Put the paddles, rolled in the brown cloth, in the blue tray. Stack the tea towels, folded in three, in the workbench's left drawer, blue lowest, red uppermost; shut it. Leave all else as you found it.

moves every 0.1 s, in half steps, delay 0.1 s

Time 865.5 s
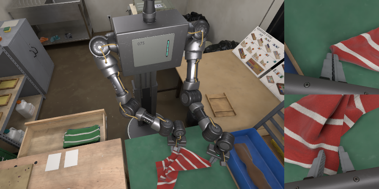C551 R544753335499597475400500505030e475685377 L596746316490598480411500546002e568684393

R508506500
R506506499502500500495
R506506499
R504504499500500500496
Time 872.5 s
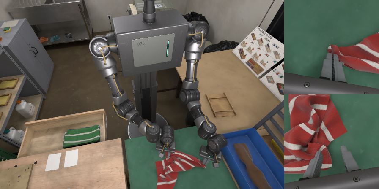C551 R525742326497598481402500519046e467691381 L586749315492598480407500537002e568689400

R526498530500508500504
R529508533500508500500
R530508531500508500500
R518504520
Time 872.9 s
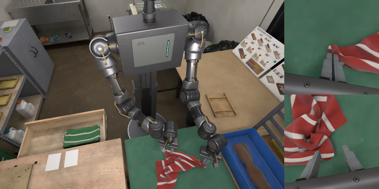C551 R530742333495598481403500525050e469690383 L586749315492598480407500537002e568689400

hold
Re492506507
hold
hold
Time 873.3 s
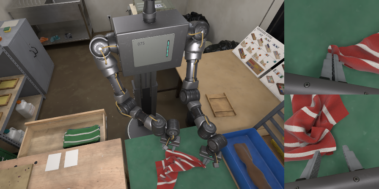C551 R532742334495598481404500526050e469691384 L586749315492598480407500537002e568689400

R508500508500502500504
R522504521500506500500
R521506523
R511504513
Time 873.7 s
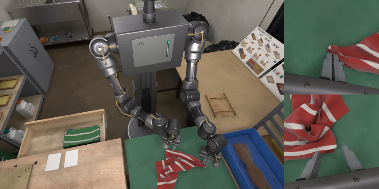C551 R535743337494598481404500529054e471691385 L586749315492598480407500537002e568689400

hold
hold
hold
hold
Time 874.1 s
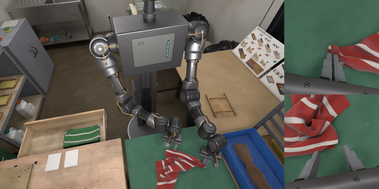C551 R535743338494598481404500529054e471691385 L586749315492598480407500537002e568689400

hold
hold
hold
Re506496493
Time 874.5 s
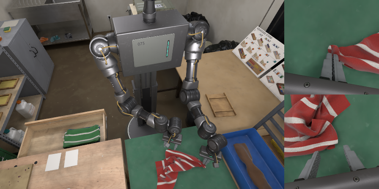C551 R535743338494598481404500529054e471691385 L586749315492598480407500537002e568689400

hold
R504502501500502500500
R509514506500504500500e508494490
R514524511500506500500
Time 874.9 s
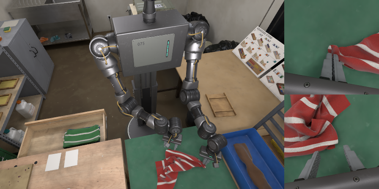C551 R536744338494598481404500530054e472690384 L586749315492598480407500537002e568689400

R517528514500506500500
R516526512500506500500
R506518501
R498510491
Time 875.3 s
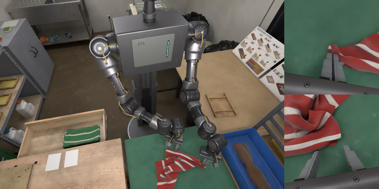C551 R539749341493598481406499534054e474689382 L586749315492598480407500537002e568689400

R494508488
R494510488
R498510491
R498512491
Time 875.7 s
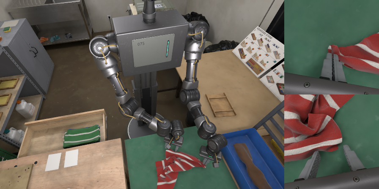C551 R538752338493598481406500534054e474688380 L586749315492598480407500537002e568689400

R497512493
R497510493
hold
hold
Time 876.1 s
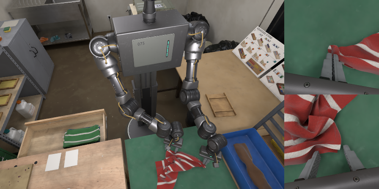C551 R538753337493598481406500533054e474687379 L586749315492598480407500537002e568689400

hold
R497504493
R496502491
R494502488
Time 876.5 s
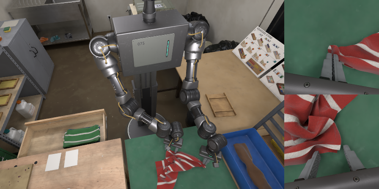C551 R538753337493598481406500534054e474687379 L586749315492598480407500537002e568689400

R496502489500500500492
R500502490
R506502493500500500485
R509502496
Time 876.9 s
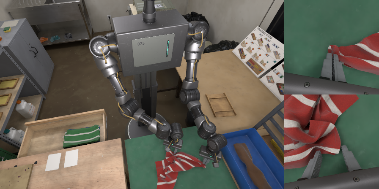C551 R537753335493598481406500534041e474687378 L586749315492598480407500537002e568689400

R509502498500500500495
R509502498
R507502497
hold
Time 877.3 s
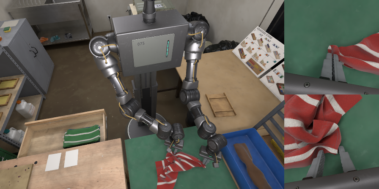C551 R539753334493598482406500534033e475686377 L586749315492598480407500537002e568689400

hold
R502502498
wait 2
Re502492490
Re504488482
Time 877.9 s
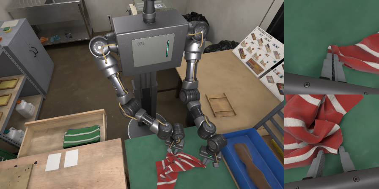C551 R539753334493598482406500533033e476685377 L586749315492598480407500537002e568689400

Re505486479
Re507486479
R500502500504500499500
R498502500511500496500
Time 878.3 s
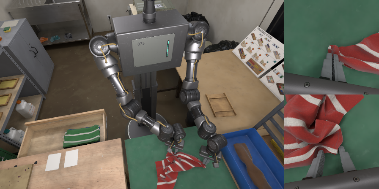C551 R539753334493598481406500534033e477683373 L586749315492598480407500537002e568689400

R498504500513500495500
R500504500513500495500
R500504498513502495500
R500504500513500497500
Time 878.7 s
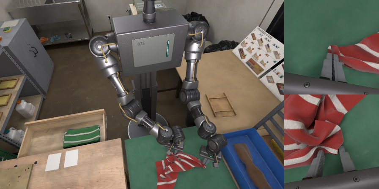C551 R539754334497599490406500534033e478682372 L586749315492598480407500537002e568689400

R500504502509500498500
R503504507
R502504511502500500500
R503504513
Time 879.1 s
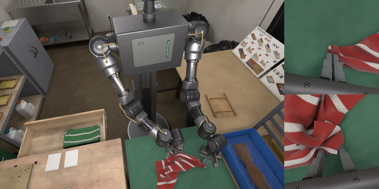C551 R540754335499600496406501534033e479681372 L586749315492598480407500537002e568689400

R503504513e504496499
R503504513e505494495
R504504511e505496497
R503504513e504498499
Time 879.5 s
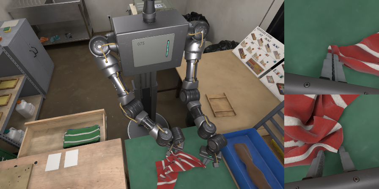C551 R540754337499600496406501534033e480681372 L586749315492598480407500537002e568689400

R503504513e504496499
R503504513e505496497
R503504513e505496497
R503504513e504498499
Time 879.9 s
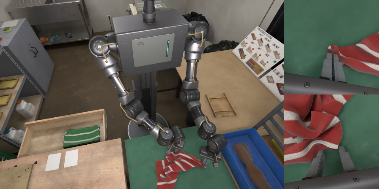C551 R541754338499600496406501534033e480680372 L586749315492598480407500537002e568689400

R505504515e504498499
R505504515e504498499
hold
hold
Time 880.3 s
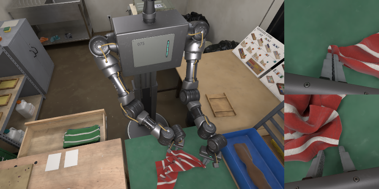C551 R542754341499600496406501534033e480680371 L586749315492598480407500537002e568689400

hold
R495488505495500503516
R488474506488500506500e493510511
R489478495491498504500
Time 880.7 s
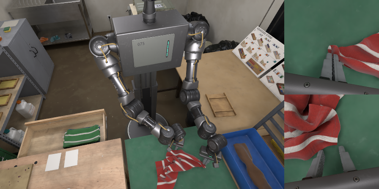C551 R541751341497600492406500534033e479682373 L586749315492598480407500537002e568689400

R491490486
R492496482
R494498482
R496504489
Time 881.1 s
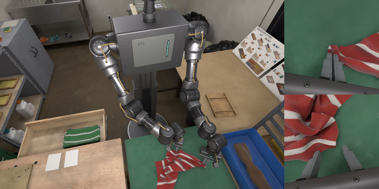C551 R539750338497600491406500534049e479681371 L586749315492598480407500537002e568689400

R498510498
R500514500
R500514500
R500514500
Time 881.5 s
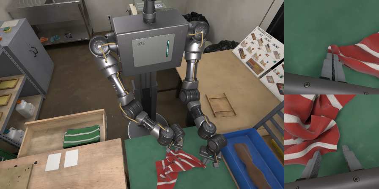C551 R539752337497600491406500534049e479680370 L586749315492598480407500537002e568689400

R500514500
hold
hold
hold
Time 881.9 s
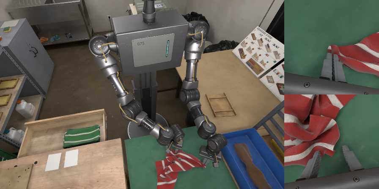C551 R539753337497600490406501534049e478680370 L586749315492598480407500537002e568689400

R501506504
R502506509
R504504511
R505504513
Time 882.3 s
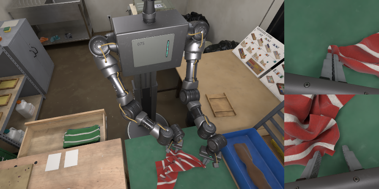C551 R539753338497599490406501534049e478681370 L586749315492598480407500537002e568689400

R505504515
R505504515
R503504515
R503504515
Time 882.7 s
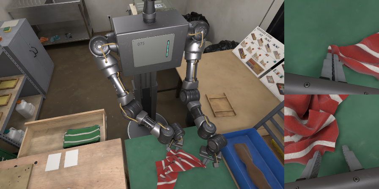C551 R540753340497599490406501534049e478681372 L586749315492598480407500537002e568689400

R503504515
R505504513
R505504513
R503504513
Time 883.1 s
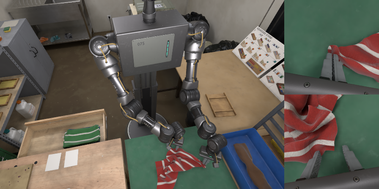C551 R541753342497599490406501534049e479682373 L586749315492598480407500537002e568689400

R502504511
hold
hold
hold
R503504503502500502491
